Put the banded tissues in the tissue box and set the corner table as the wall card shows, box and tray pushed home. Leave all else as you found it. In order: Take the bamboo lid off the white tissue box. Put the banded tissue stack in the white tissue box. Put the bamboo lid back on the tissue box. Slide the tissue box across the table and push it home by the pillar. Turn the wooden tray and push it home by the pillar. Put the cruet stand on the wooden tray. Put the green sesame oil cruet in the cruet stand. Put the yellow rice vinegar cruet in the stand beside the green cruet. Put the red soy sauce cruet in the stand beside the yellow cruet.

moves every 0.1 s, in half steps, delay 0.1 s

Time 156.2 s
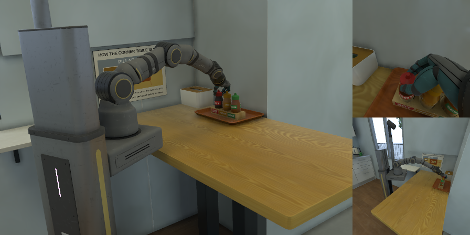C515 R552590682472577557590500543029t512516604i517557605m503558605e494530584

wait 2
Rt502516497i501491498m500494498
Rt500501500i500499500m500499500
Rt500499500i500501500m500501500
Rt500499500i499502500m500502500
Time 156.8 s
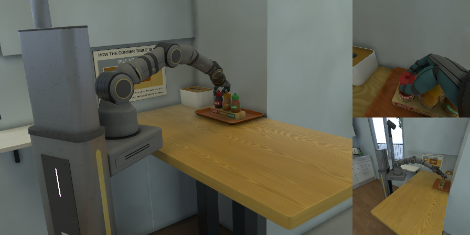C515 R552590681472577557590500543031t512514605i517557605m503558605e494530584

Rt500499500i499502500m500502500
Rt500498500i500502500m500503500
Rt500494500i500508500m500508500
Rt501490500i501513500m500513500
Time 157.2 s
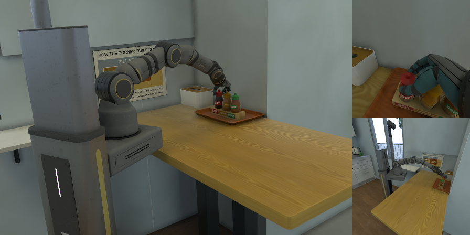C515 R552589681472577557590500543037t512512605i516561605m503562606e494530584

Ri501513500m500513500
Ri501509500
hold
hold
